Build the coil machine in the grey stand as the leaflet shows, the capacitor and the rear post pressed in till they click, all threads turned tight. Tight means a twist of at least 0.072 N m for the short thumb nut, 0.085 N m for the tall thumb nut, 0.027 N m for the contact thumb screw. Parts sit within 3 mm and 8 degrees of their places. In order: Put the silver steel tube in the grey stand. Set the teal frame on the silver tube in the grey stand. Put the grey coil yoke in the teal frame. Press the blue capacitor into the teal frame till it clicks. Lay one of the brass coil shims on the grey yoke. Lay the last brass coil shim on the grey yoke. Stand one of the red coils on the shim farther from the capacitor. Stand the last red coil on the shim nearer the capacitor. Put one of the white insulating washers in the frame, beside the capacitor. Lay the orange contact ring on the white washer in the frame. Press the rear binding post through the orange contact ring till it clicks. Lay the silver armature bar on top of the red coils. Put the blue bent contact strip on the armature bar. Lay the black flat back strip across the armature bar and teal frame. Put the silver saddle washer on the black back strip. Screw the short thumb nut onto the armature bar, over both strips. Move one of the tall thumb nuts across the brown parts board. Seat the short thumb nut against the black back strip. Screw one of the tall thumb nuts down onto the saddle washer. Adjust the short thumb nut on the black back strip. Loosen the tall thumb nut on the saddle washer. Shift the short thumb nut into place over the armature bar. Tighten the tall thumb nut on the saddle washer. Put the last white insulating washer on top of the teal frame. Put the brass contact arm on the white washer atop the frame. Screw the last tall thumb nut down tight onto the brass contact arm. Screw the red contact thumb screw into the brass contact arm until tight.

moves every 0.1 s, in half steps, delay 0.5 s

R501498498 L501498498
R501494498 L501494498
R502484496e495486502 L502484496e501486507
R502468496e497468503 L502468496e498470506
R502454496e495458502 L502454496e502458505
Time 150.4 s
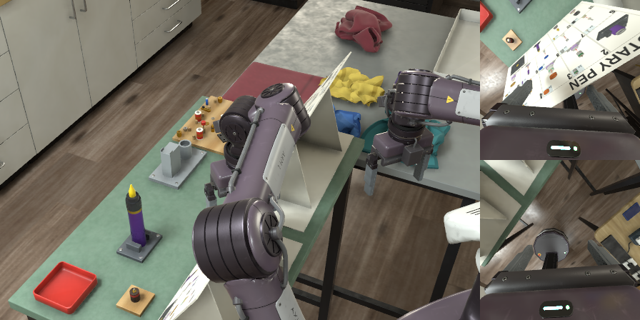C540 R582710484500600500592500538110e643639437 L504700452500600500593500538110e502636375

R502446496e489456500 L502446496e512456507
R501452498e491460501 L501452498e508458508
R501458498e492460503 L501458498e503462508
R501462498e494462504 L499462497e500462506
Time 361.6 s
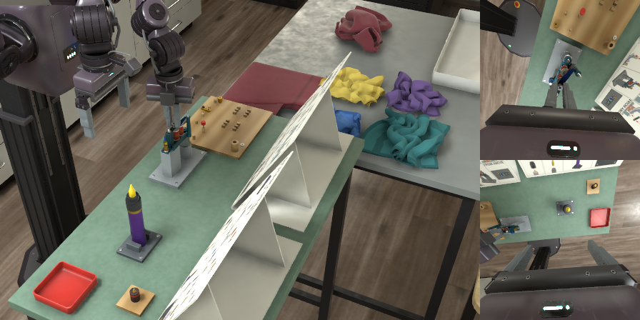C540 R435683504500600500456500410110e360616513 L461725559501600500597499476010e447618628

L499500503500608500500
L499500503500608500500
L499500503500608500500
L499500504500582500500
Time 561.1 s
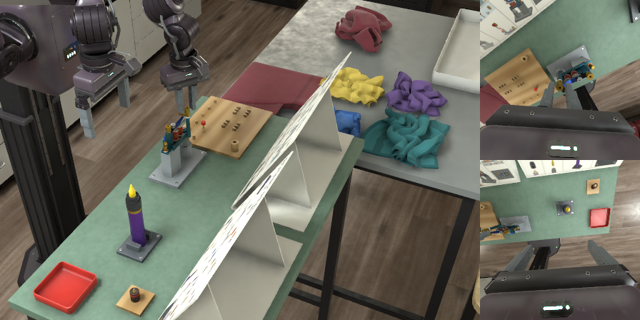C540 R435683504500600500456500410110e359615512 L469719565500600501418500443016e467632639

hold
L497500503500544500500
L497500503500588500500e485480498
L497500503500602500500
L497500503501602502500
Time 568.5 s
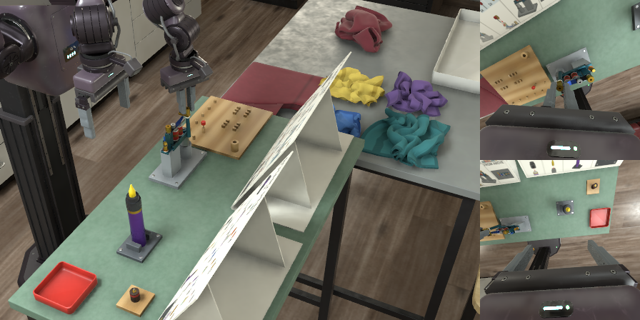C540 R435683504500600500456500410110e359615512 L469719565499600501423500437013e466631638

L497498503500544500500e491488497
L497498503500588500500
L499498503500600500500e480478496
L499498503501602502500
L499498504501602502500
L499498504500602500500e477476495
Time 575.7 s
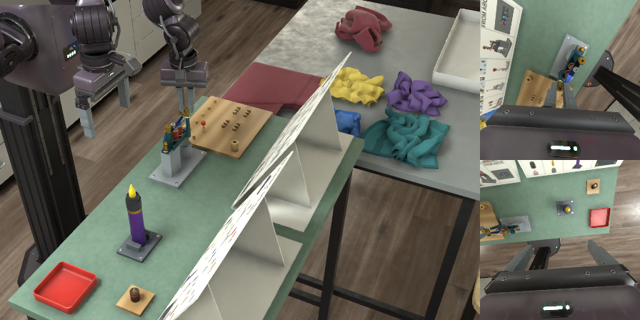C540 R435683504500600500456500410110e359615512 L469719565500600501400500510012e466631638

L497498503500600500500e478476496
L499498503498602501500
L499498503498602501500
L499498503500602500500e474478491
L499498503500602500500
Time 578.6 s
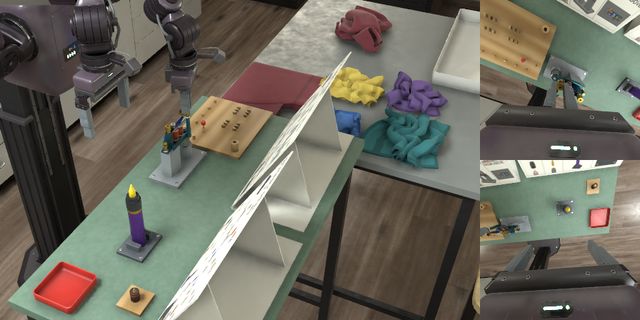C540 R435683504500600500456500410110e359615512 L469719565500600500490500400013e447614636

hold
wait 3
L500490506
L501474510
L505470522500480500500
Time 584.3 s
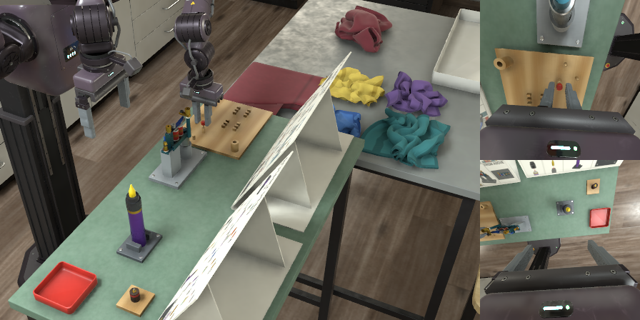C540 R435683504500600500456500410110e359615512 L477751596501600500410500543018e480650663

L499500503500500500497
L499500503500500500497
L499498503500500500497
L499496503500500500494
L499478503500500500494
L498456501500498500495
L496436493498488501500e489468504
L491422486500474500500e484458497
L486414477500458500500e477448486
L483416466500444500500e471442474
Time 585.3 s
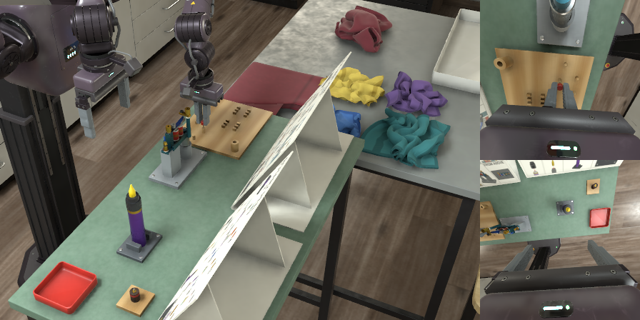C540 R435683504500600500456500410110e359615512 L477751596500600500410500543011e480650663

L484422461500438500500e471448467
L484430461500436500500e473454467
L482434462500436500500e470456463
L480436458500438500500e465456461
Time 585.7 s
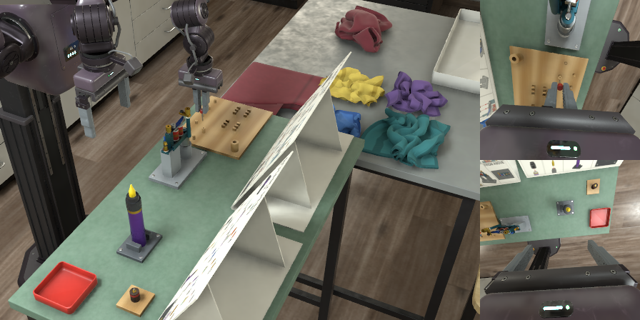C540 R435683504500600500456500410110e359615512 L476738595500600500406500533011e477643665

L479440454498440501500e468468458
L479444452498444501500e470474457
L479458454500454500500e469476455
L480476458500468500500e478486457
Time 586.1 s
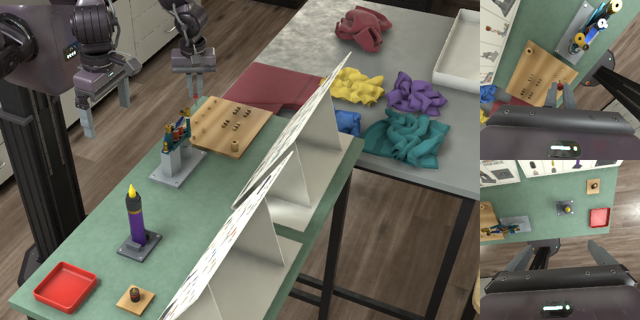C540 R435683504500600500456500410110e359615512 L473723588500600500400500495011e471632659

L487504471500480500500
L493526483500486500500
L496532495
L496526501
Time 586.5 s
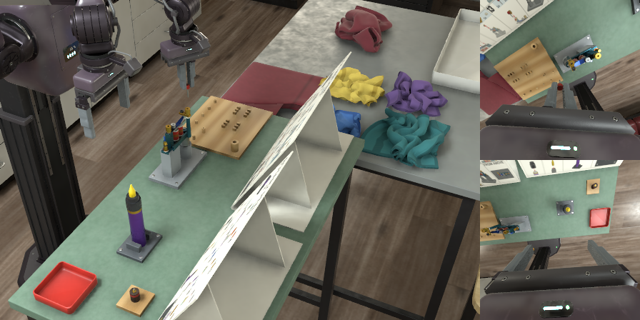C540 R435683504500600500456500410110e359615512 L469707576500600500416500445011e463623651

L497514505
hold
hold
hold
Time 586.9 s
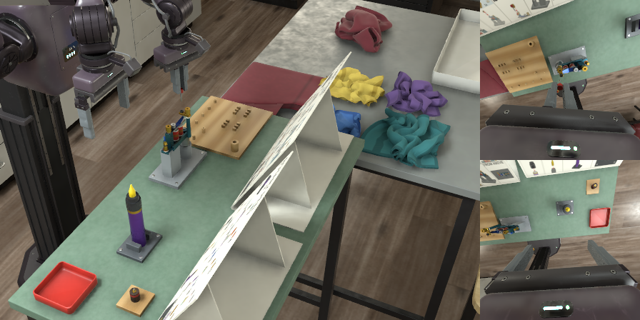C540 R434683504500600500456500410110e360615512 L466706569500600501427501431011e461623643

L499500503
L498504501
L497506499
L499506498
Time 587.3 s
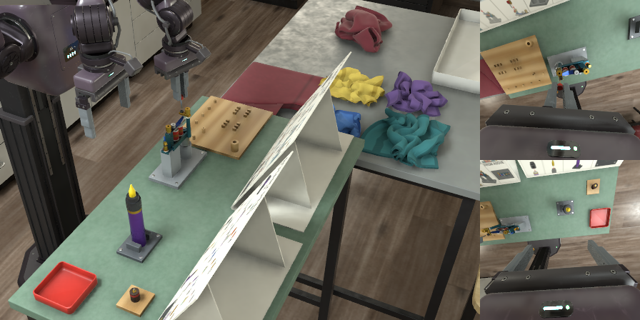C540 R435683504500600500456500410110e359615512 L466711568500600500428500430011e463625642

L499506503
L499506504
L499506504
L499506503
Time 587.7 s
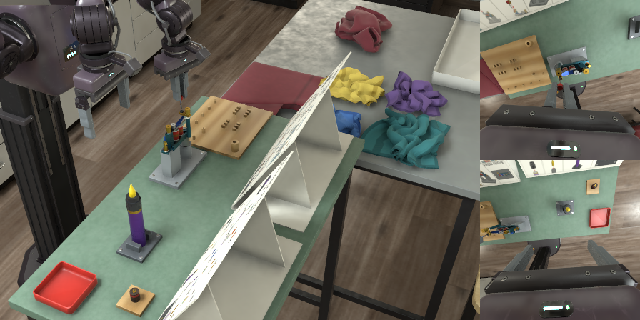C540 R435683504500600500456500410110e359615512 L465711568500600500428500430011e463625642

L499508503
L499510503
L497510503
L499508503
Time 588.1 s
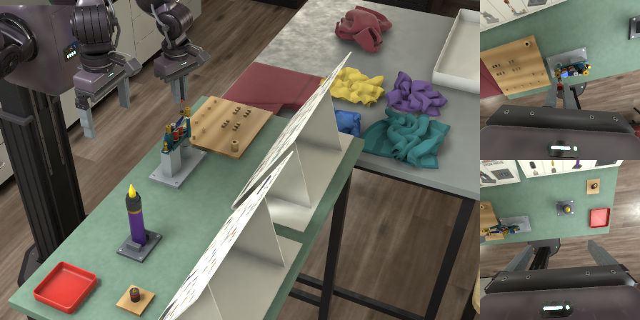C540 R435683504500600500456500410110e359615512 L465713567500600500428500430011e463626641

L499506503
L499498503
hold
hold
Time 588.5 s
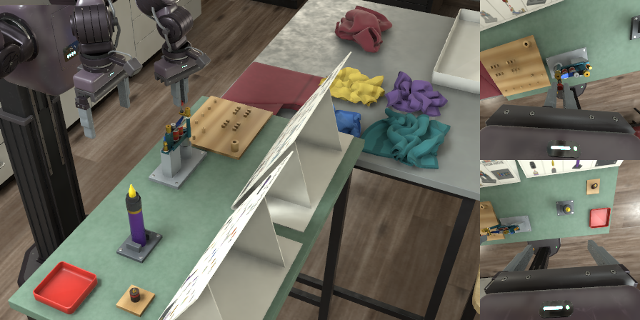C540 R435683504500600500456500410110e359615512 L465715567500600500428500430011e464627641

hold
hold
hold
L499500503498544501500
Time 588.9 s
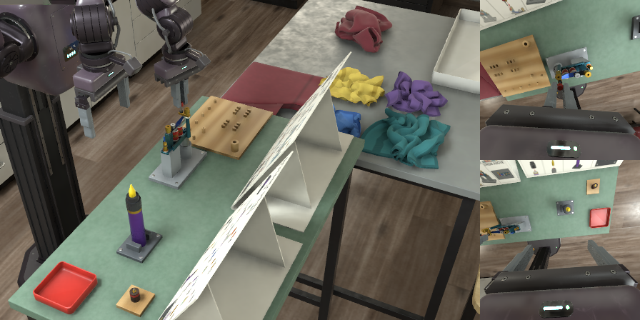C540 R435683504500600500456500410110e359615512 L465716567500600500428500430011e464627641

L499500504498586501500
L497502505498600501500e480480498
L497502503500602500500
L497502503500602500500
L497502503501602502500e477480495
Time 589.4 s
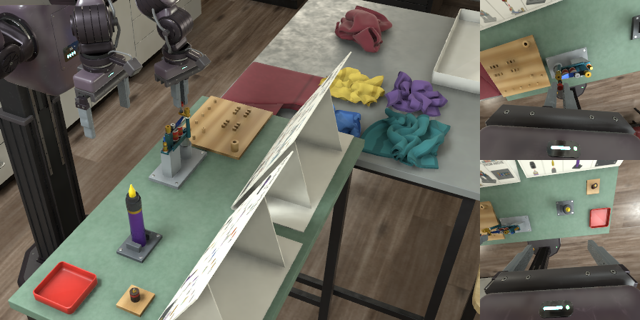C540 R435683504500600500456500410110e359615512 L465716567500600500428500430011e464627641

L499502503501602502500
L497502503500602500500
L497502505498602501500e475480493
L497502505501602502500
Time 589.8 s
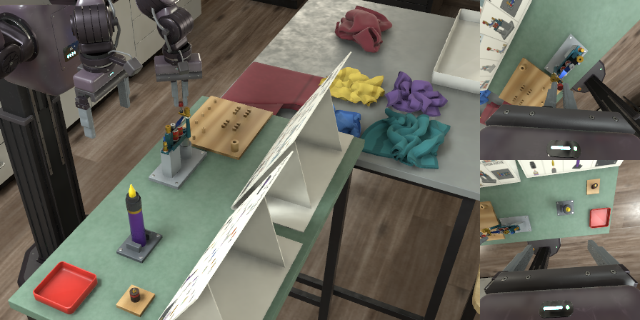C540 R435683504500600500456500410110e359615512 L465716568500600500400500495011e460623641

L497502503501602502500
L497502503500602500500
L499502504500602500500e485494492
L499502504501602502500e499502496
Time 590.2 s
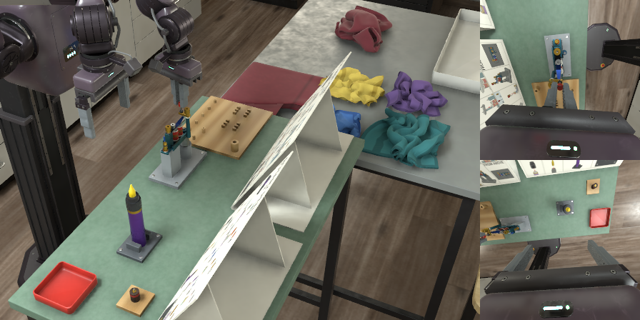C540 R435683504500600500456500410110e359615512 L465716567500600500425500567011e455618640

L499502504501602502500e505504496
L497502505500602500500
L497500505500602500500e499502496
L497500505501602502500e508508498
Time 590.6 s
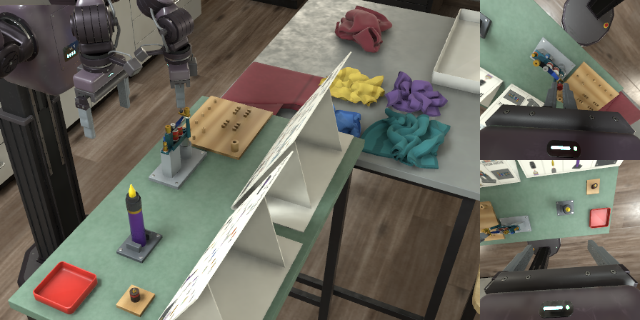C540 R435683504500600500456500410110e359615512 L465716568500600500495500600011e449614639

L499500503501602502500e505504496
L499500503500602500500e503502495
L499500503500602500500e505504496
L499500503501602502500
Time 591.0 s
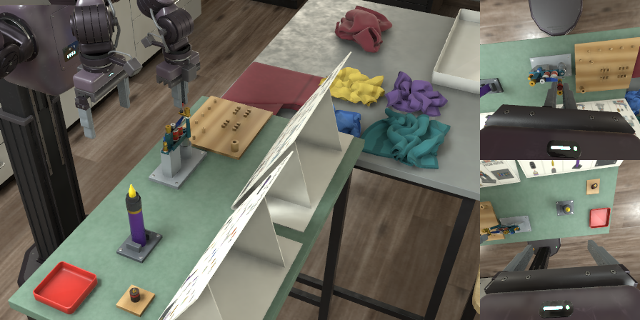C540 R435683504500600500456500410110e360615512 L465716568500600501559500581011e447613639

L499500503501602502500e499500496
L499500504501602502500e508506500
L499500504501602502500e508506500
L499500503500602500500e503504497
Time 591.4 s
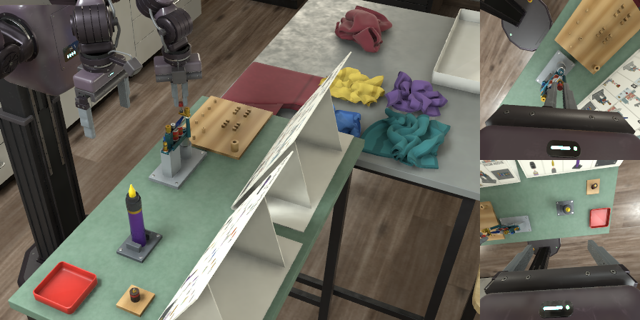C540 R435683504500600500456500410110e360615512 L465716568501600501600499505011e448614639

L499500503500602500500e501502496
L499500503501602502510
L499500503501602502509
L499500503500596500500
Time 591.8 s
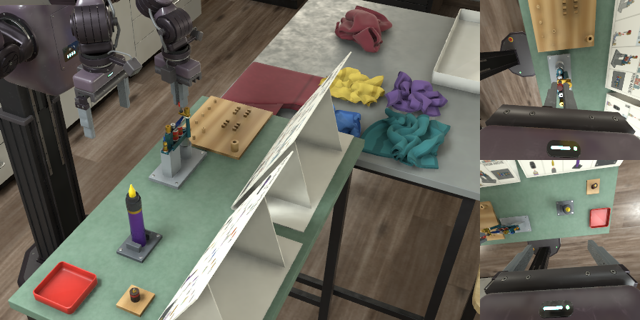C540 R435683504500600500456500410110e359615512 L465716568501600501574500433011e448613639

L499500503500558500500
L499500503500518500500
L501500504500502500500
hold
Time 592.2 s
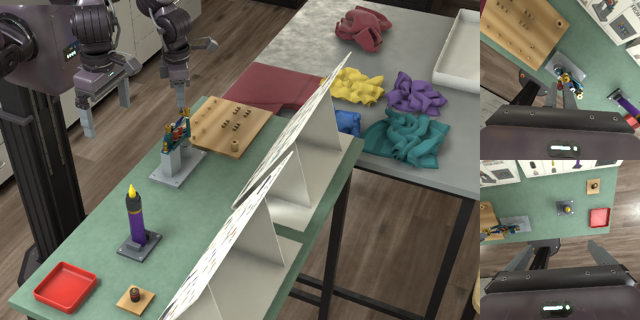C540 R435683504500600500456500410110e360615512 L465716568501600500515500401011e447613639

hold
hold
hold
L499498503500456500500
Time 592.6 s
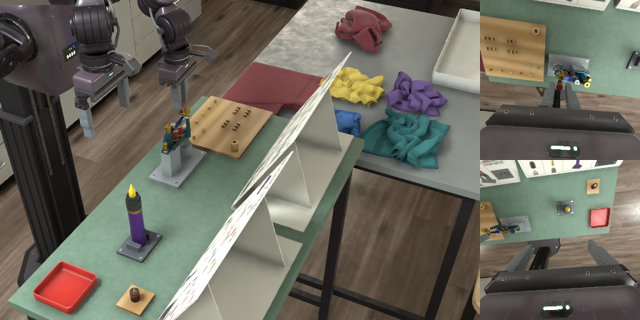C540 R435683504500600500456500410110e360615512 L465716567501600499460500408020e443611638

L499498503500414500500
L499498503500400500500
L499500503499398498500
L499500503499398498500
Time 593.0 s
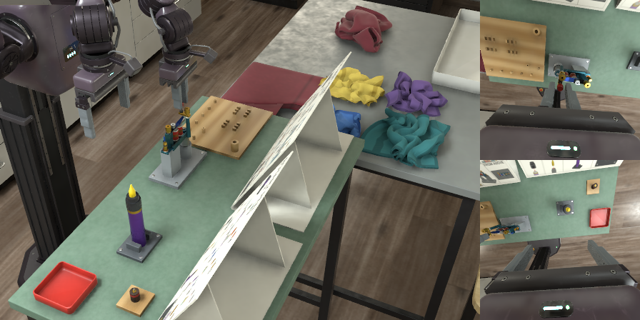C540 R435683504500600500456500410110e360615512 L465716568501600500460500408020e443611638

L499498504500398500500
L499498504500398500500
L499500503499398498500
L499500503499398498500
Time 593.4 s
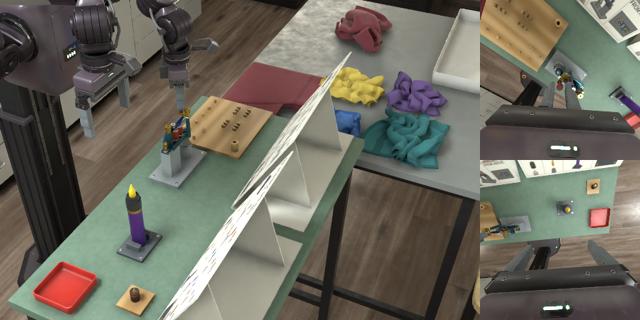C540 R435683504500600500456500410110e360615512 L465716568500600500521500402020e448613639

L497498503500398500500
L497498503500398500500e520520498
L499498503499398498500
L499500503499398498500
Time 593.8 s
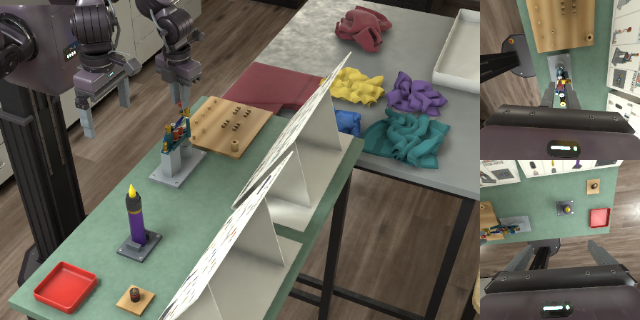C540 R435683504500600500456500410110e359615512 L465716568500600501584500446020e455618640

L497500503500398500500
L499500503500398500500
L499498503499398498500e508510498
L499498503499398498500e499500498
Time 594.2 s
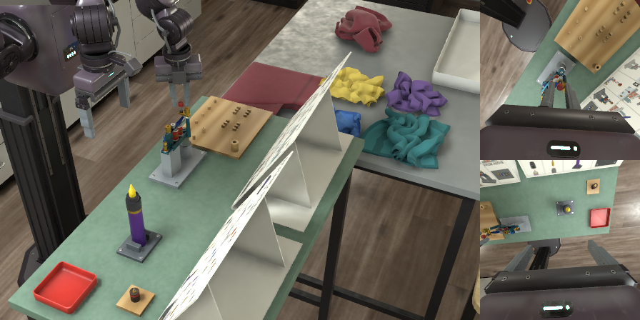C540 R435683504500600500456500410110e359615512 L465716568500600501598500522020e460623641

L497498505500398500500e499500498
L497500503500398500500e502504499
L499500503500398500500e499502498
L501498502500398500500e501502497
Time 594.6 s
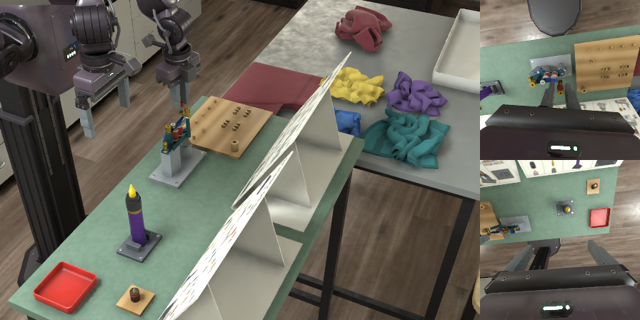C540 R435683504500600500456500410110e359615512 L465716567499600501553500585020e465628641

L501498504499398498500e501500497
L499500503499398498500e502502499
L497500503500398500500e499502498
L499498504500398500500e501504497
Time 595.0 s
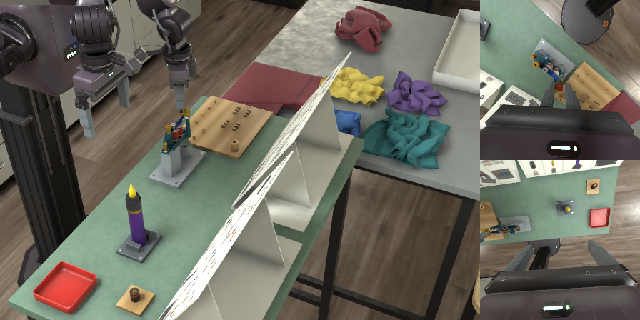C540 R435683504500600500456500410110e359615512 L465716568499600500478500598020e465628641

L499498504500398500500e499500498
L499498503500398500500e501502497
L499498503499398498489e505506496
L499500503499398498500e501502497
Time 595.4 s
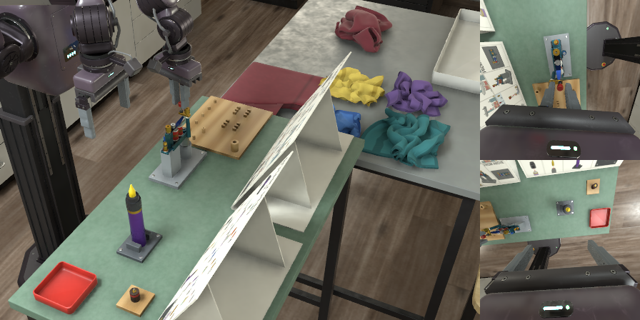C540 R435683504500600500456500410110e359615512 L465716567500600500415500553020e465628642

L499500503500406500500
L499498503500442500500
L499498503498480501500
hold
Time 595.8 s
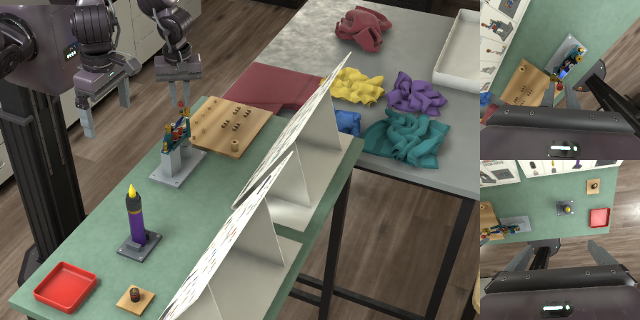C540 R435683504500600500456500410110e359615512 L465716568500600500403500478020e465629642

L497498505500500500497
hold
L499498503
hold
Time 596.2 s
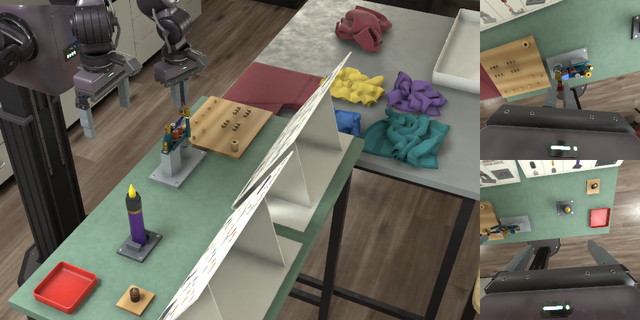C540 R435683504500600500456500410110e359615512 L465716567501600500429500430011e467630641

hold
L499498503500544500500e489488497
L499498503500588500500
L497498503500602500500e482478497
L497498503500602500500
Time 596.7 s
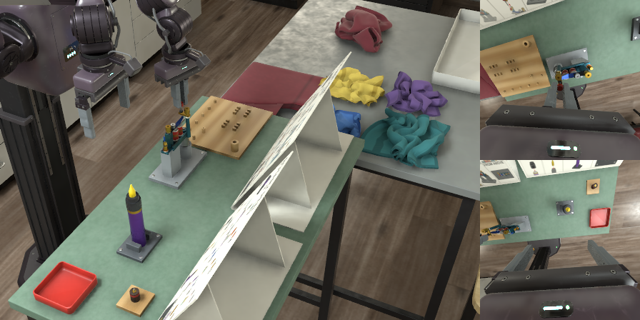C540 R435683504500600500456500410110e359615512 L465716568500600500429500429011e467630642

L499498504500602500500e480478496
L499498504501602502500
L499498503501602502500
L499498503498602501500e475478493
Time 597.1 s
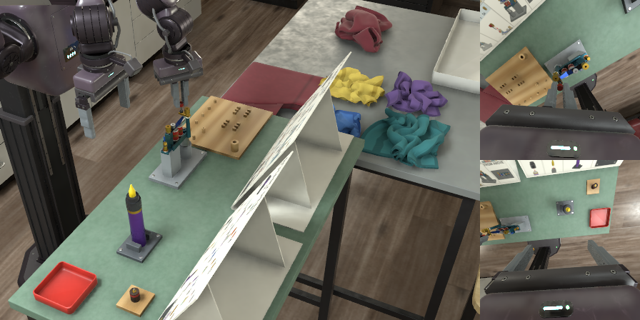C540 R435683504500600500456500410110e359615512 L465716567500600500410500457011e465628642

L499498504498602501500
L497498505500602500500
L499498503500602500500
L499498503500602500500e467480489
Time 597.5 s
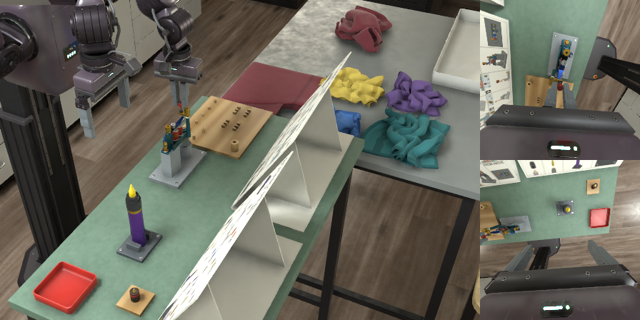C540 R435683504500600500456500410110e359615512 L465716568499600500409499542011e461623641

L499498503500602500500
L499498504500602500500
L499498504498602501500e492496494
L499498504500602500500e503502497
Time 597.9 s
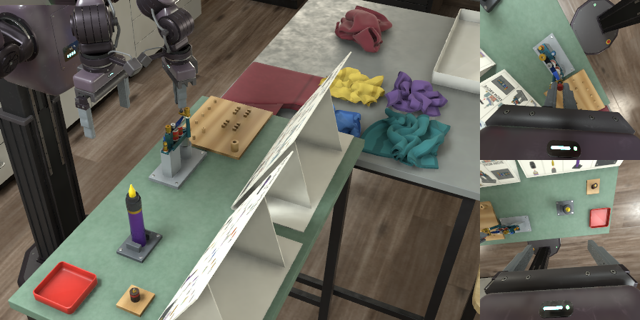C540 R435683504500600500456500410110e359615512 L465716568499600500466500594011e455618641

L499498504500602500500e503502495
L499498503500602500500e498500494
L499498503500602500500e498502494
L499498503500602500500e503504495
